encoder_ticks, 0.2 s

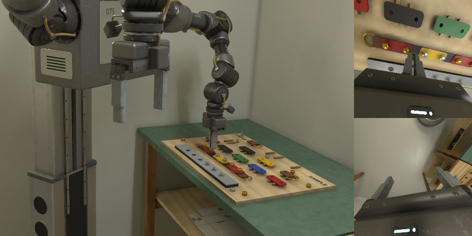R joints -37 137 35 107 -67 30 142, 485 -407 425, 0 0 -100, 0 100 0, 110. L joints 49 85 -105 124 -40 -31 -10, 206 479 59, 0 0 -100, 82 -57 0, 5. Torso joints 925. Base. Camera 941 -1050 627, -49 83 -27, 85 52 5
1622,3606,2450,3262,1289,2392,3663,110,2606,3015,851,3456,1592,1698,1934,5,925,0,0,2048

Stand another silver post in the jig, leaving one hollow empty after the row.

1622,3606,2450,3261,1289,2392,3663,110,2567,2987,812,3529,1636,1595,1968,0,924,0,0,2048
